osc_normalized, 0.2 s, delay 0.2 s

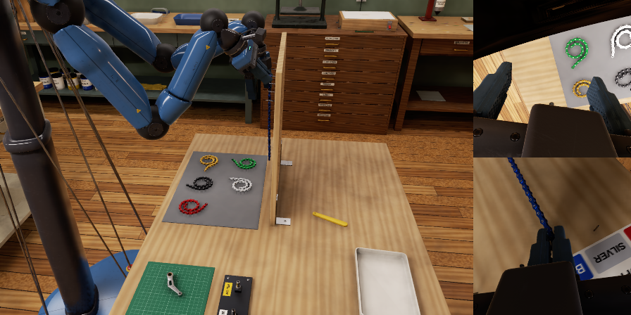R 598 -179 1238, 67 0 -74, 37 86 34, 8. L 635 -17 1131, 11 -5 -99, -76 -65 -5, 94. Camera 214 -1231 1642, 23 82 -52, 96 -27 -1

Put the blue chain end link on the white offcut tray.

[-0.104, -0.037, -0.001, 0.045, -0.006, -0.077, 1.00, 0.000, 0.000, 0.000, 0.000, 0.000, 0.000, -1.00]
